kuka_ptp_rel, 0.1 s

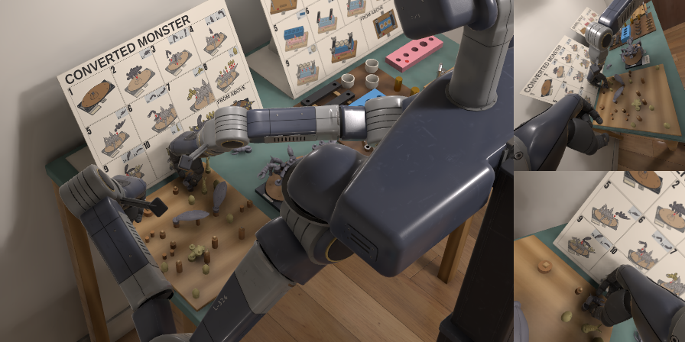R joints -10 46 -52 53 7 -60 50, 588 79 23, 0 1 -100, 99 13 0, 9, tips 15 29 124, 15 63 125, 6 43 74, -10 40 66, -21 39 60. L joints 76 55 -72 94 82 -81 -46, 456 298 162, 0 0 -100, -57 82 0, 9, tips 15 -30 124, 15 -64 125, 7 -44 74, -9 -40 66, -21 -39 60. Torso joints 649. Base. Camera -402 787 1345, 50 -46 -73, -66 -75 1

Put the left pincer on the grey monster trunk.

R: PTP_REL {A1 -0.02, A2 0.03, A3 0.01, A4 -0.07, A5 0.03, A6 0.03, A7 -0.02}
R: GRIP(0.0)
L: PTP_REL {A1 -0.05, A2 0.02, A3 0.01, A4 -0.06, A5 0.01, A6 0.01, A7 -0.01}
L: GRIP(9.2)
